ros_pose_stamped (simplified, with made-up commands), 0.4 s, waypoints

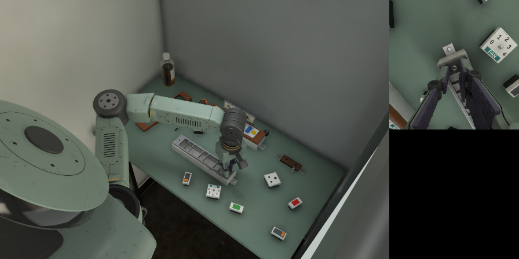R 646 -33 59, 0 0 -100, -92 39 0, 17. Base. Camera 94 -374 1130, 45 40 -80, 65 -76 -1
pose: {position: {x: 0.6461, y: -0.0327, z: 0.0593}, orientation: {x: 0.554, y: -0.832, z: -0.002, w: 0.001}}
gripper: {position: 0.0169}
base: {forward: 0.0000, left: 0.0000, turn_left: 0.000}

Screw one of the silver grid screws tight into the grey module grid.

pose: {position: {x: 0.6406, y: -0.0327, z: 0.0593}, orientation: {x: 0.869, y: -0.495, z: -0.001, w: 0.001}}
base: {forward: 0.0000, left: 0.0001, turn_left: 0.000}
